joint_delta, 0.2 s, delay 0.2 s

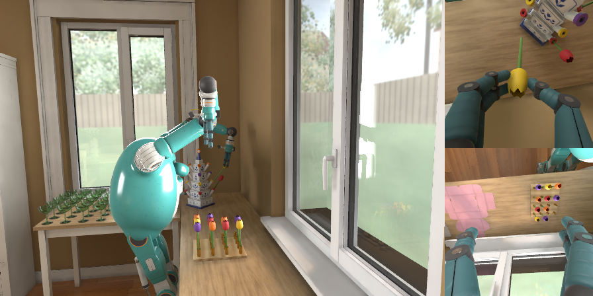R joints 127 9 77 101 55 116 -7, 288 -418 557, 0 0 -100, 0 100 0, 126, tips 0 -75 146, 12 74 147, -12 74 147. L joints 119 77 -118 85 -63 87 101, 452 400 332, -18 8 -98, 18 98 5, 23, tips 0 21 145, 12 -20 146, -12 -19 146. Torso joints 486. Base. Camera 216 -1606 656, 10 99 -10, 99 -11 -2

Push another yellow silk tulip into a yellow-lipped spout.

R498499501500501500501500 L494514442362440508585485t500484494i500514495m500510497 B500500500
